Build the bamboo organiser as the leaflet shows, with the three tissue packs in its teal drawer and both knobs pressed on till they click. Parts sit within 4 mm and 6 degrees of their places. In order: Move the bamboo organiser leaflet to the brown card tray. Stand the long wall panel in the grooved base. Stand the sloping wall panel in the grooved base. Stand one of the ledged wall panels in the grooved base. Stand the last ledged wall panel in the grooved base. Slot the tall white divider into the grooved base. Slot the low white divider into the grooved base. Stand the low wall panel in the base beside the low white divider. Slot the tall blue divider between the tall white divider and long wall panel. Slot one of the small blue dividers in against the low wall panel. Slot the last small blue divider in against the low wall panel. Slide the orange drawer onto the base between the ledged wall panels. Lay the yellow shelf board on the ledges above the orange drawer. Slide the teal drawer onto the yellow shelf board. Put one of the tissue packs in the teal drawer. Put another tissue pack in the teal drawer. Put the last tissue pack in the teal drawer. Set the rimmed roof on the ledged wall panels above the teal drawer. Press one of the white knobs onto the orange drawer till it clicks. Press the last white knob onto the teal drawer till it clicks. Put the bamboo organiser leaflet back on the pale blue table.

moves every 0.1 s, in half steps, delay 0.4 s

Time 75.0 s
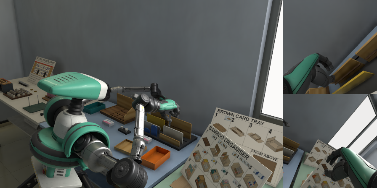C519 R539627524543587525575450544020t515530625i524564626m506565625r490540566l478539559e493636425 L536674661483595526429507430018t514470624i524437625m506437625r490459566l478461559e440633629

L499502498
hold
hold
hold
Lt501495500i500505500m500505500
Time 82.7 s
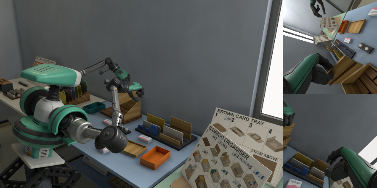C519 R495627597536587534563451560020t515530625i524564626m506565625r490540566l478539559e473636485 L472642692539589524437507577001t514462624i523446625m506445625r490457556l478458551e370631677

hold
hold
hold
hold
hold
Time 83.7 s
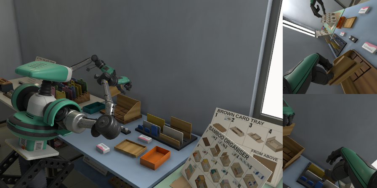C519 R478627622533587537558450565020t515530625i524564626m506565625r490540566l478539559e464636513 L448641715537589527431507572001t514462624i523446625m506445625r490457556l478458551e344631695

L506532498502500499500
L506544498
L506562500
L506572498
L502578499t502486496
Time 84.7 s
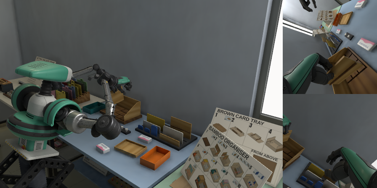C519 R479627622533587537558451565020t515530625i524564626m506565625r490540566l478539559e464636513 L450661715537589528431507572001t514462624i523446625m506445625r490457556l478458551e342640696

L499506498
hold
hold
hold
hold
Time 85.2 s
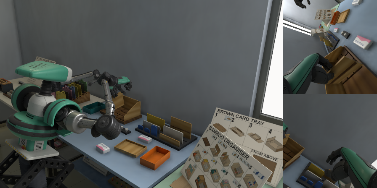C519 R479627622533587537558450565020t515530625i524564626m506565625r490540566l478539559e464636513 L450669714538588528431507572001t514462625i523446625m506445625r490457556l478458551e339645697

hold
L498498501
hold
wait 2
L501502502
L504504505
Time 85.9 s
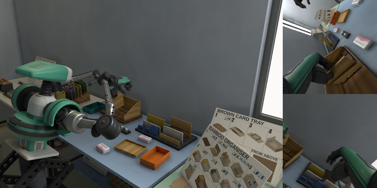C519 R479627622533587537558450565020t515530625i524564626m506565625r490540566l478539559e464636513 L450670714538588528431507572001t514462625i523446625m506445625r490457556l478458551e339645697

L509506507
L512508508500498500500
L512510508
L510510509
L509508507502498499500
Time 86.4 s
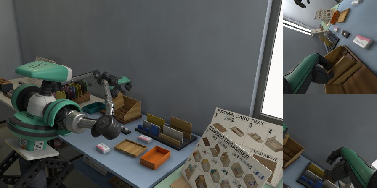C519 R479627622533587537558450565020t515530625i524564626m506565625r490540566l478539559e464636513 L450670715538588527431507572001t514462625i523446625m506445625r490457556l478458551e340645697

L507506506
hold
hold
hold
hold
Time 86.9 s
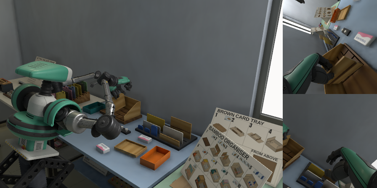C519 R479627622533587537558450565020t515530625i524564626m506565625r490540566l478539559e464636513 L453673717537588528430507571001t514462625i523446625m506445625r490457556l478458551e343646696

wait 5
L499500498
hold
L499502498
L499504498
L499504498
L500504500498498501500
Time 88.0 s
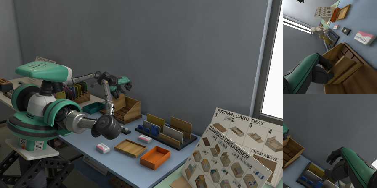C519 R479627622533587537558450565020t515530625i524564626m506565625r490540566l478539559e464636513 L454673718537588529430507571001t514462625i523446625m506445625r490457556l478458551e343646696

L501506502496498501500
L503506503495500504500
L506506504494502507500
L507504508494500507500
L507504508494500507500
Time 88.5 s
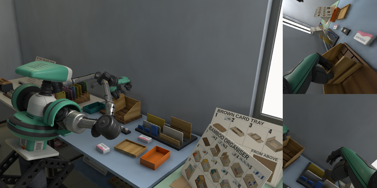C519 R479627622533587537558450565020t515530625i524564626m506565625r490540566l478539559e464636513 L454674717537588529429507571001t514462625i523446625m506445625r490457556l478458551e343647696

L507504508494500507500
L509504507494500507500
L507506508494500507500
L507506506496500506500t501486495m500506498
L504506505495500504500
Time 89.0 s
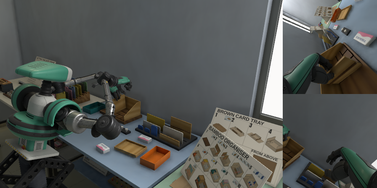C519 R479627621533587537558450565020t515530625i524564626m506565625r490540566l478539559e464636513 L455677719533591524429507570001t514462625i523446625m506445625r490457556l478458551e349647694

L503506503497500503500
L501506502
hold
hold
hold
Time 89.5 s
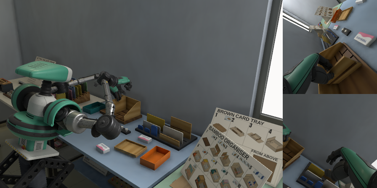C519 R479627622533587537558450565020t515530625i524564626m506565625r490540566l478539559e464636513 L456679720528594519429507570001t514462625i523446625m506445626r490457556l478458551e356645691

hold
L500500500t500493498i499504499m500503499
Lt499500500i500501500m500501500
Lt500501500i500499500m500499500
Lt500501500i500498500m500498500
Lt500501500i500497500m500497500
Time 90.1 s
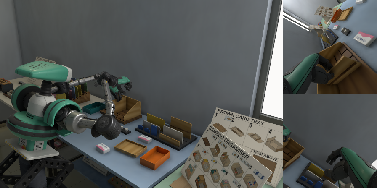C519 R479627622533587537558450565020t515530625i524564626m506565625r490540566l478539559e464636513 L456680720527594518429507570001t514462625i523446625m506445626r490457556l478458551e357645690

Lt500502500i500497500m500497500
Lt500506499i500493499m500493499r500500503l500502503
Lr500501503l500501503
Lt501504500i500496500r500502507l501502505
Lm500499500r500501504l501501504
Ll500500503
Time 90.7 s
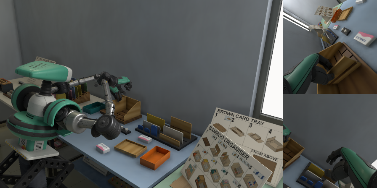C519 R479627622533587537558450565020t515530625i524564626m506565625r490540566l478539559e464636513 L457680720527594518429507570008t514465625i523442626m507442626r490457556l478458551e357645690

Lr500500502l500500502
Ll500500502
Lr500500502
Lr500500502
Ll501500501 E498500
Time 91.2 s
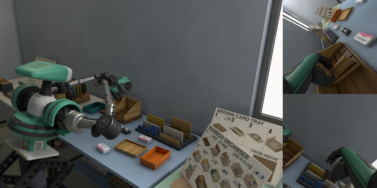C519 R479627621533587537558450565020t515530625i524564626m506565625r490540566l478539559e464636513 L457680720527594518429507570019t515470625i523437626m507436625r490459563l478460557e357645690

E483500
Ll500501501 E455501
E419501
E387501
E366501
E360502
E370502
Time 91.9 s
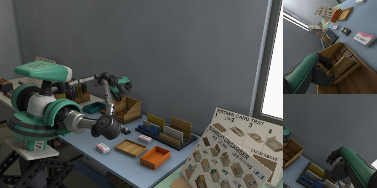C519 R479627621533587537558450565020t515530625i524564626m506565625r490540566l478539559e464636513 L457680720527594518429507570019t515470625i523437626m507436625r490459565l479461560e357645690

E395501
E431501
hold
hold
hold
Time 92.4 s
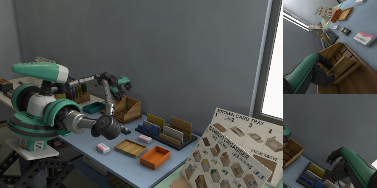C519 R479627622533587537558450565020t515530625i524564626m506565625r490540566l478539559e464636513 L457680720527594518429507570019t515470625i523437626m507436625r490459565l478461560e357645690

hold
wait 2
R512506502496500499500 L500492500
R528514503492502497500 L498482499500498500500
R553524507485504495500 L490468499499494497500
R575534510479506493500 L478456497497488497500e450484524
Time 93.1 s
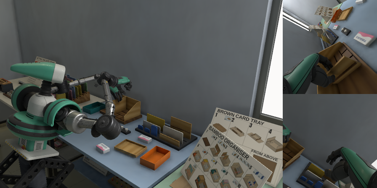C519 R479627621533587537558450565020t515530625i524564626m506565625r490540566l478539559e464636513 L457680720527594518429507570019t515470625i523437626m507436625r490459565l478461560e357645690

R594544514474506489500 L455446496494476492500e409488539
R608552517470508488500 L432440490491464489500
R615556517468508487500 L409436489489452484500
R616556517466508487500 L396434484487444481500
R619556516466508487500 L388436482485440480500
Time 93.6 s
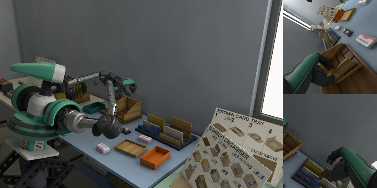C519 R489632622536589528558455568020t515530625i524564626m506565625r490540566l478539559e466635515 L455674720528594519426509567019t515470625i523437626m507436625r490459565l478461560e353644692

R619556516466508487500 L389436480485440480500
R619558516468508487500 L390436483485440480500
R619558516469508486500 L390436483485440480500
R619558516469508486500 L390436483485438480500
R616556517469506486500e512482590 L389434484485438480500
